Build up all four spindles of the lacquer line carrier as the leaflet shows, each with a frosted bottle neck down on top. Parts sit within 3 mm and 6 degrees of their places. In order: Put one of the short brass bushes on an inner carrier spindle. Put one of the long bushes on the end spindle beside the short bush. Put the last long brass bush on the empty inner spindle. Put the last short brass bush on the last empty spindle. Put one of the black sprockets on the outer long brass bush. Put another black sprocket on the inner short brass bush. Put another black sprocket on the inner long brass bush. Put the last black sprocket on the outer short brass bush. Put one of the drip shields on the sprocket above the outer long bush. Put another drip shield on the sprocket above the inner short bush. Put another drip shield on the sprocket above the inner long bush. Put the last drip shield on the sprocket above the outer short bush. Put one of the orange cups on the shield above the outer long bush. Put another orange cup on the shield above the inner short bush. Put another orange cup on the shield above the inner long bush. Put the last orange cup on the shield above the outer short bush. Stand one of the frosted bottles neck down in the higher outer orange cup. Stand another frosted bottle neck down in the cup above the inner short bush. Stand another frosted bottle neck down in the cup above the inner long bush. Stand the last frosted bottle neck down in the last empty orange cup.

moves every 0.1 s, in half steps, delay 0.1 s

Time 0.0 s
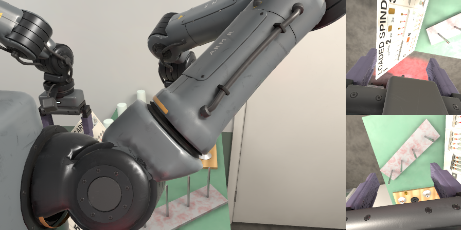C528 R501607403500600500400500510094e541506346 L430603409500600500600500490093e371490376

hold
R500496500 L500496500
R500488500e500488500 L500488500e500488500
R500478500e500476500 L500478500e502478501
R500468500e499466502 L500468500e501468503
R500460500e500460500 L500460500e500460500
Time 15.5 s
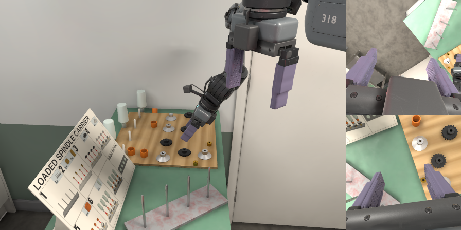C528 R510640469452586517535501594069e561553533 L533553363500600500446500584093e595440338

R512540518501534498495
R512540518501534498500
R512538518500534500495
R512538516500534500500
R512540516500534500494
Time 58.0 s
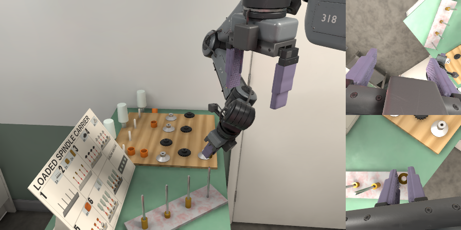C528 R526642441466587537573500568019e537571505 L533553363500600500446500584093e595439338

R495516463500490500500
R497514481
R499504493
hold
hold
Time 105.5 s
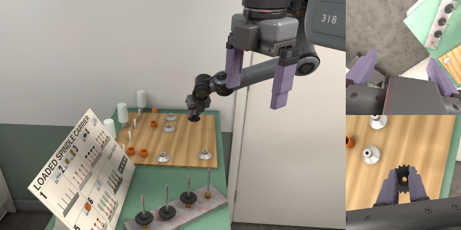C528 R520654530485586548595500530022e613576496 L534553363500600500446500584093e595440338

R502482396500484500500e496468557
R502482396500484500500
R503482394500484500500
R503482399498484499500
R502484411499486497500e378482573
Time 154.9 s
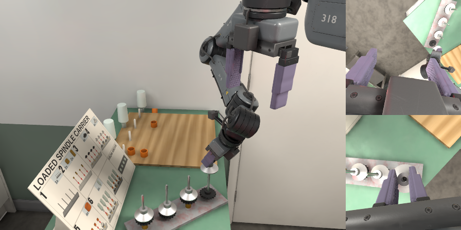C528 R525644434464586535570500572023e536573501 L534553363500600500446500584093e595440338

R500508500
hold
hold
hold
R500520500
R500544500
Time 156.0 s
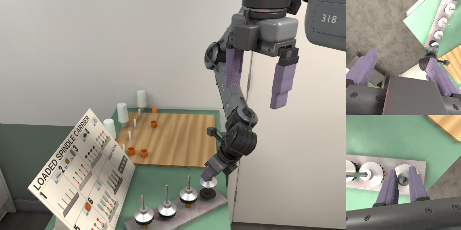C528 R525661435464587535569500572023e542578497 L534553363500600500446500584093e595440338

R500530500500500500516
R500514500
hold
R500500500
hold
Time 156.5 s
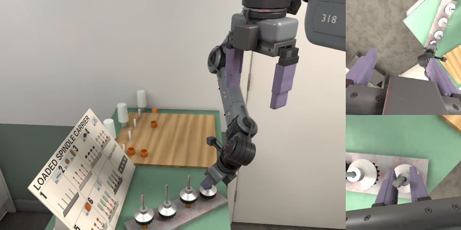C528 R525667434464587535569500572039e543580496 L534553363500600500446500584093e595440338

hold
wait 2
R509478491
R518456484
R517442481
R511440490e474488499
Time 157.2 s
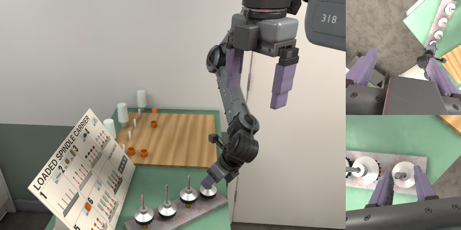C528 R528659432464587534569500572039e540578496 L534553363500600500446500584093e595440338

R488456512500502500500
R464478537500504500504
R445500559502506501500
R432512570500508500506
R427514575500508500500
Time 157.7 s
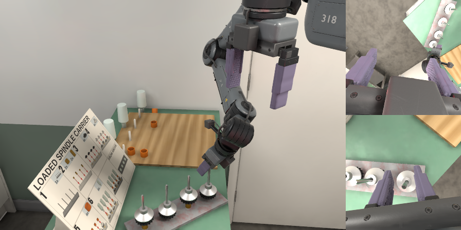C528 R519653440465587536572500570042e542574505 L533553363500600500446500584093e596440338

R427514577500508500500
R425516576500508500500
R424516578501506503505
R424516578501506503500
R424514578499508502500
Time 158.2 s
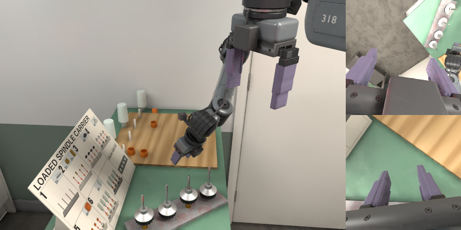C528 R496658464468587539577500564050e560576511 L533553363500600500446500584093e596440338

R427514577500508500500
R425514576500508500504e525524467
R423516575499508502500e510522463
R428516573499508502500e493518466
R432514570500506500500e480514471
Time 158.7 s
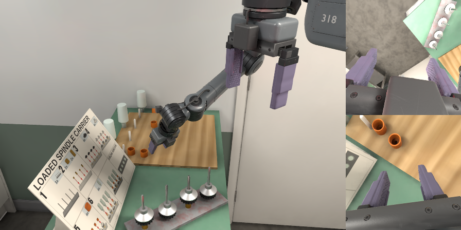C528 R476662485472587541582500557054e566582503 L534553363500600500446500584093e595439338

R438514562500506500500e470510474
R455524543e470506478
R474530524501502503503e476504485
R491520509
R497506501500500500500
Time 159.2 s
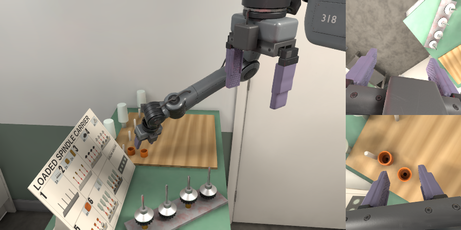C528 R466668496473587542584500555054e560584497 L534553363500600500446500584093e595440338

hold
hold
hold
hold
R499514502
R498528505
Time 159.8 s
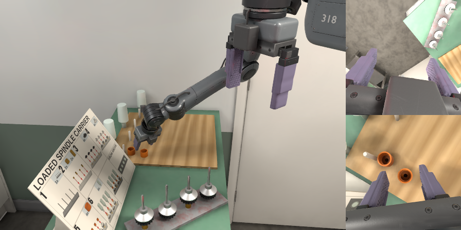C528 R465669496473587542584500555057e559584497 L533553363500600500446500584093e595440338

R498534504
R500534500
R501530498
R500522500
R500510500
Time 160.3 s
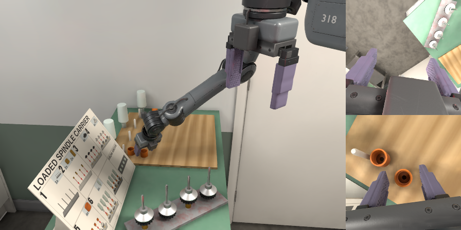C528 R465678496473587542584500555057e556585494 L534553363500600500446500584093e595440338

hold
R500500500
R500500500500500500463
hold
R500500500
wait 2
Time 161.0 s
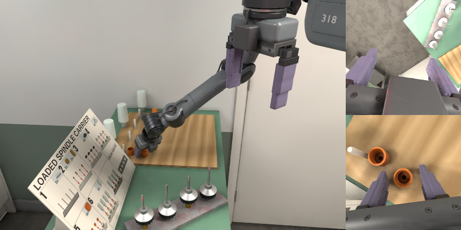C528 R465678496473587542584500555047e556585493 L534553363500600500446500584093e595440338

hold
hold
hold
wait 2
R500478500
R501454494
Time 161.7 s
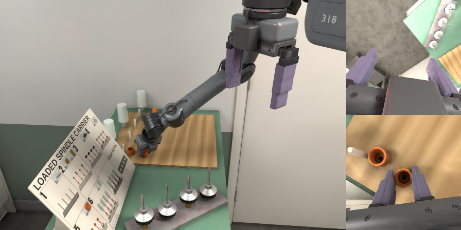C528 R465675496473587542584500555031e556585494 L534553363500600500446500584093e595440338

R502436477
R504432451
R506446426500496500500
R507462409500492500500
R509470401500490500500
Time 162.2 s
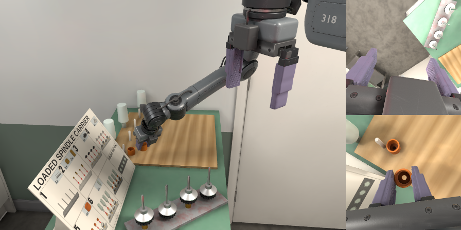C528 R467661481471587541582500557031e558584498 L534553363500600500446500584093e595440338

R509472401500492500500
R509472401500494500500
R509472401500494500500
R509472401501492498500
R509472401499492497500
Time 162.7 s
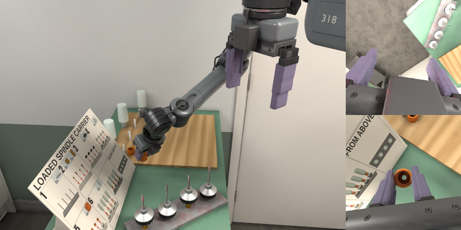C528 R470652451468586539577500564031e548583494 L533553363500600500446500584093e595440338

R509472401498494499500
R509472401500494500500
R509472401500492500500
R508472403500492500500
R510472404500494500500
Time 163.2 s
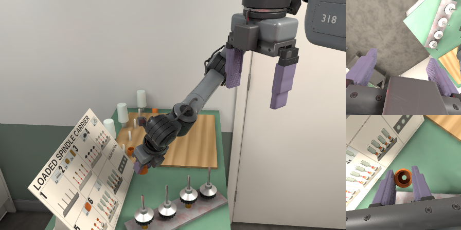C528 R472644424465586537573500569031e538582482 L534553363500600500446500584093e595440338

R507472405498494499500
R507478411498494499500
R508488423500494500500
R507506444500496500500
R504518467
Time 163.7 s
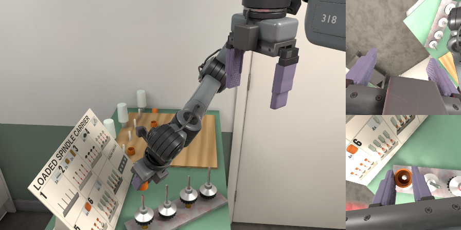C528 R474641404464586535570500572031e532582466 L533553363500600500446500584093e595440338

R502516486
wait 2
R500500500
hold
R499504502
R497508503
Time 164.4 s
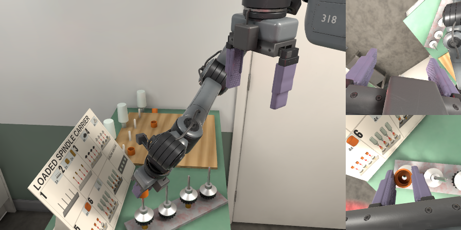C528 R474643402464587535570500572031e533582464 L534553363500600500446500584093e595440338

R498512504
R499510502
R499512502
R500512500
R500510500
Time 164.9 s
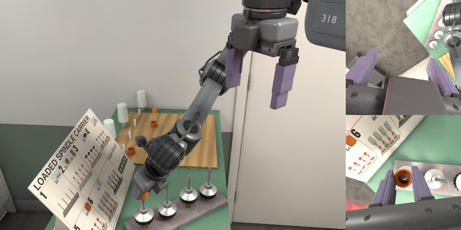C528 R474647403464587535570500572031e533583464 L533553363500600500446500584093e595440338

R500508500
hold
hold
hold
R500516500
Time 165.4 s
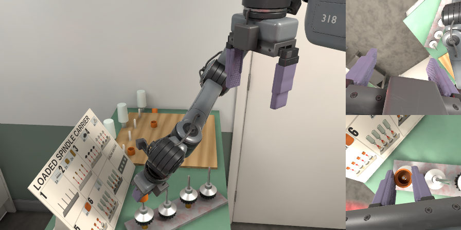C528 R474648403464587535570500572031e533583463 L533553363500600500446500584093e595440338

R500530500
R501536498
R500536500
R500530500
R500520500500498500516e507504488
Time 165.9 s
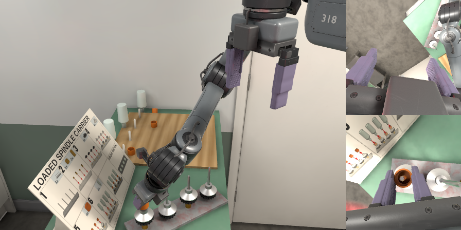C528 R474657403464587535570500572031e535583460 L534553363500600500446500584093e595440338

R500510500
hold
hold
hold
hold
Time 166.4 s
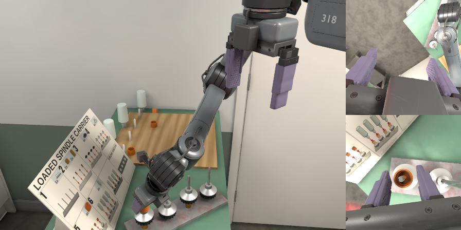C528 R474658403464587535569500572047e535584459 L534553363500600500446500584093e595440338

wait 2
R509480491
R516458483
R517442481
R513440490
R502450516500498500500
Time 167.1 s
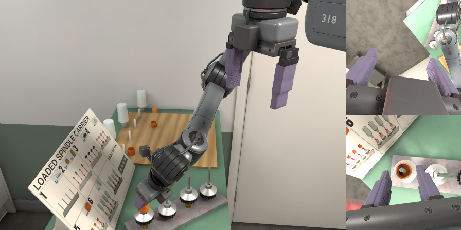C528 R477647400463587534569500573047e533583462 L533553363500600500446500584093e595440338

R490464548500494500503
R482482571501492498500
R479496578501490498500
R477506586500488500500
R476508594500486500504
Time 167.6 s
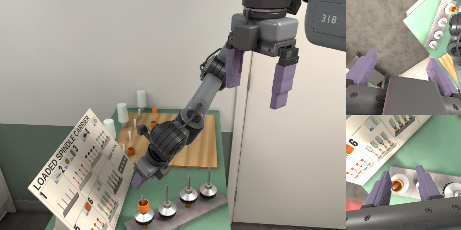C528 R473642418461587531563500578050e537582480 L533553363500600500446500584093e595440338

R473510600502486501500
R473510600502486501500
R473508600500486500500
R473508602499486502500
R473508602499488502500e562504534
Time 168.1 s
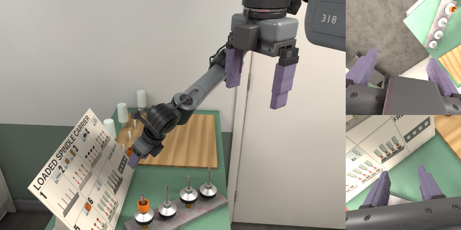C528 R466644443458587526553500585051e550582497 L534553363500600500446500584093e595440338

R473508602500488500503
R476510599500486500500
R473508600500486500504
R473510602500486500500
R474510598500486500500
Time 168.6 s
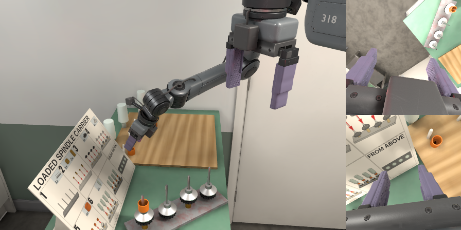C528 R457647474455587520540500592055e563583500 L534553363500600500446500584093e595440338

R477508591501488503500
R480508581501490503500e504494511
R483520563500492500500
R489536545500494500500
R489558539500494500500
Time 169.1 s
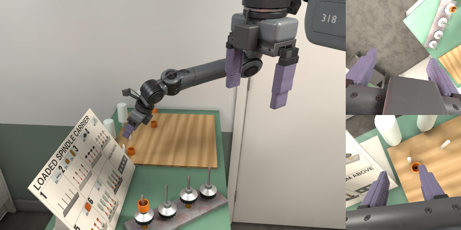C528 R453651492452587516531500595055e563582503 L533553363500600500446500584093e595440338

R492578534
R495570522500498500500
R498550510e484504486
R499526502
R501510498
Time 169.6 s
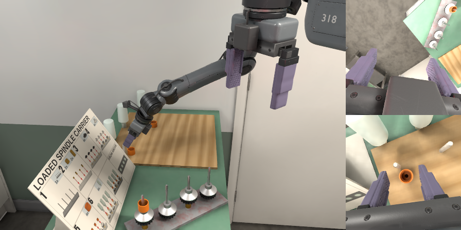C528 R451668499452587514529500596055e558582502 L534553363500600500446500584093e595439338

hold
hold
R499514502
R498528504
R499534502
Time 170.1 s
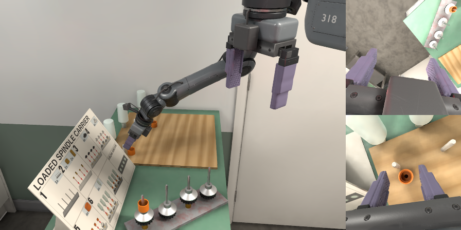C528 R450671499452587514529500596055e556582501 L534553363500600500446500584093e595440338

R500536500
R502530501
R502522501
R500512500
hold
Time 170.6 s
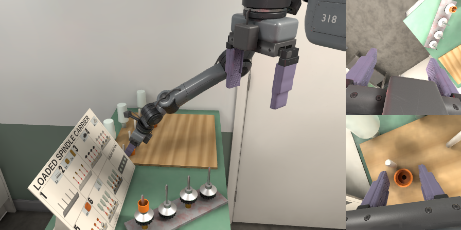C528 R450678499452587514529500596055e553582498 L533553363500600500446500584093e595439338

hold
R502500501500500500465
hold
R500500500
hold
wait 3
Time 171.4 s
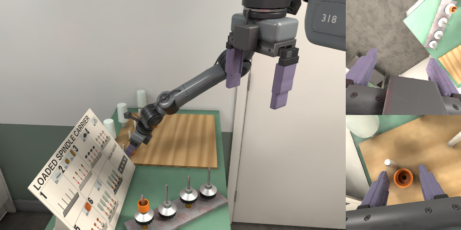C528 R451678499452587514529500596054e553582498 L534553363500600500446500584093e595440338

hold
hold
hold
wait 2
R500476500
R501450498e527498518
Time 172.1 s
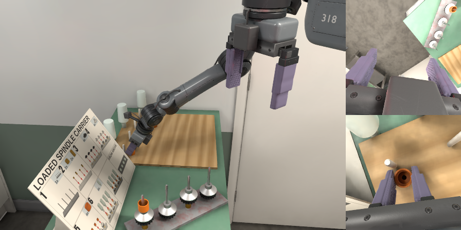C528 R451676499452587514529500596030e554582499 L534553363500600500446500584093e595440338

R505428489500502500500e538500519
R513418471500504500500e541500516
R518426460500506500500e537502510
R521444452500508500500e530506500
R524466445500508500500
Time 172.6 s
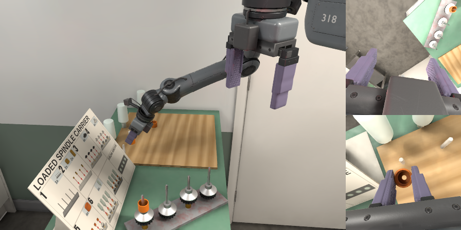C528 R454658493452586516532500595030e564582502 L533553363500600500446500584093e595440338

R527480440500508500500
R533484429500512500500
R539482417500514500500
R540482409500514500500
R540480409500514500500
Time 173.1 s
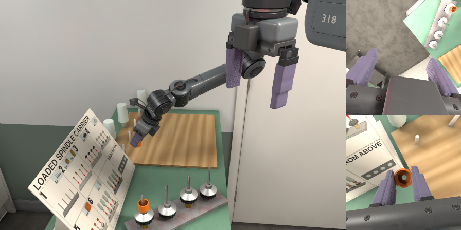C528 R464652470455586522543500590030e566583502 L534553363500600500446500584093e595440338

R540478409500514500500
R541480407501514498500
R541480407501514498500
R541480407500514500500
R543480408498514499500
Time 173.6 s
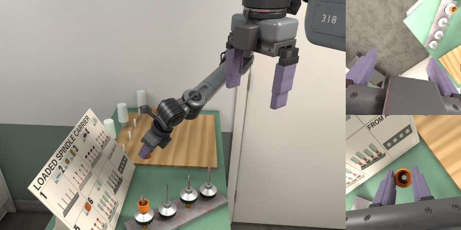C528 R476646445458586528555500583030e551580501 L533553363500600500446500584093e595440338

R542482409498516499500
R542482409501516498500
R540480410501514498500
R536484418500512500500e458504436
R533492429500510500500e469504441
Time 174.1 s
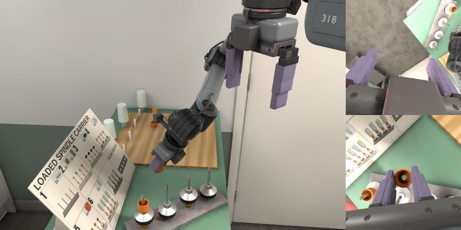C528 R487641423462586533565500576030e536580487 L533553363500600500446500584093e595440338

R523508447498508499500e487508450
R515522467
R508516486500502500500
hold
R498500499
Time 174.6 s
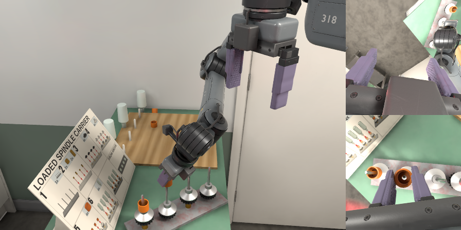C528 R491643413464586535569500572030e534581479 L534553363500600500446500584093e596440338

hold
hold
R500504500
R499510502
R499512502
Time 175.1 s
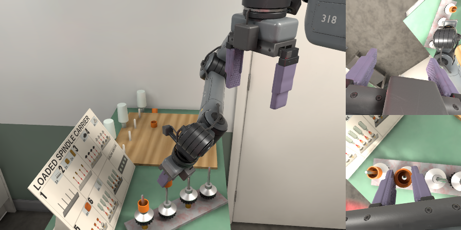C528 R491644413464586535569500572030e535582479 L534553363500600500446500584093e596440338

R497510501
R500510500
R500512500
R500512500
R500508500
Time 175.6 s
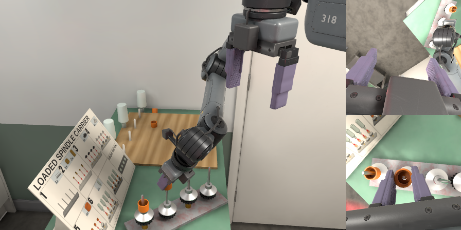C528 R491648413464586534569500572030e536582478 L534553363500600500446500584093e596440338

hold
hold
hold
R500522500
R500544500
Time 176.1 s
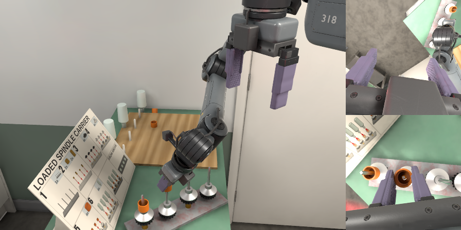C528 R491650413464586535569500572030e537583477 L533553363500600500446500584093e596440338

R501554498
R500554500
R500546500
R500532500500500500517
R500514500
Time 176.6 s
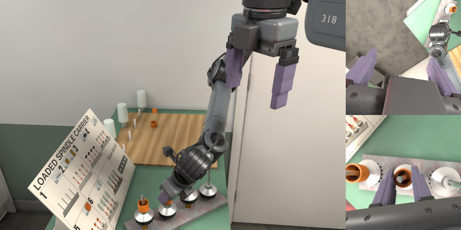C528 R491663413464586535569500572030e541586473 L534553363500600500446500584093e596440338

hold
hold
hold
hold
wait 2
R509482491
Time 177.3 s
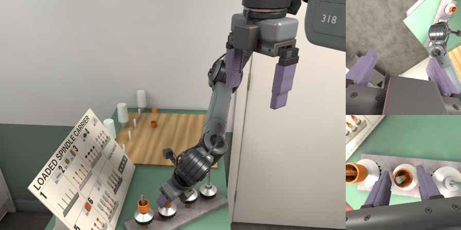C528 R491663413464586535569500572047e541586473 L534553363500600500446500584093e596440338

R516458483
R516434483
R512420492
R503426519500504500500
R496442544500506500500
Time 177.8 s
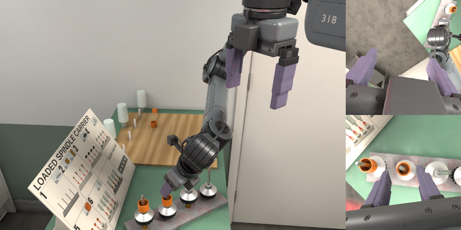C528 R494646412464587535570501572047e535582478 L533553363500600500446500584093e596440338

R491468560501508498500
R491490564501508498500
R488506576500510500500e514488552
R486514592502512501503
R484518600502512501500
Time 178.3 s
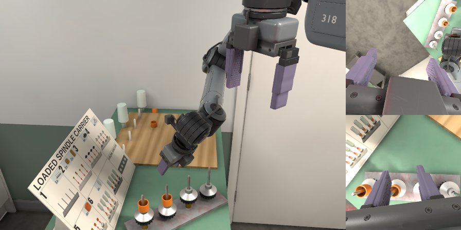C528 R491643432467587538576500565047e539579493 L533553363500600500446500584093e595440338

R486518601500512500500
R486516601500512500500
R483516602500512500500
R484518600500512500500
R486518601502512501500
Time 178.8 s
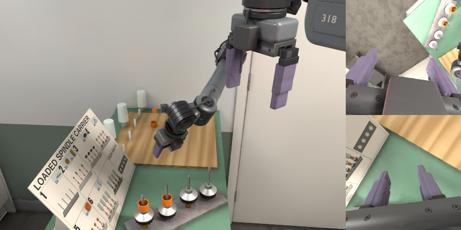C528 R487648460473587541583500556050e554579505 L534553363500600500446500584093e595440338

R485516598501512503500
R484516600501512503500
R486518601500512500500
R484518600500512500503
R484518600502512501500e540518474
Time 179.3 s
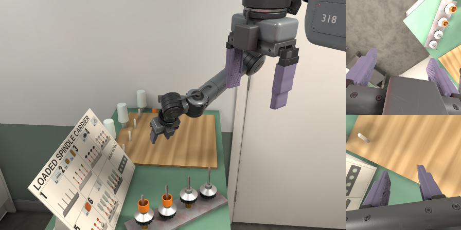C528 R482653491478587544589500545050e570582504 L534553363500600500446500584093e595440338

R484516600502512501500
R487516599500512500500
R484516600500512500500
R485518598500512500500
R485516598499512502500
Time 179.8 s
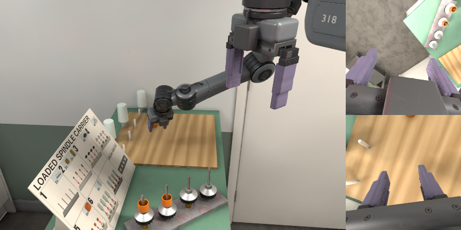C528 R478658519483587547594500534053e574586497 L533553363500600500446500584093e595440338

R485516598501512503500
R485516598502512501503
R483516597500512500500e454498495
R483514597500512500500e448494499
R487514588500512500500
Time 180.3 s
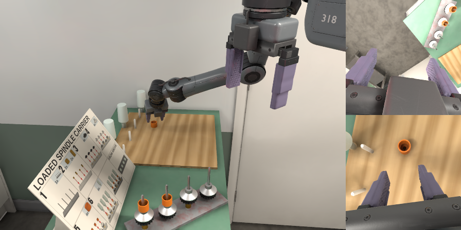C528 R474662544488587548597500524056e564586496 L533553363500600500446500584093e595440338

R488514578500512500500
R492522553
R494528528
R500522511
hold
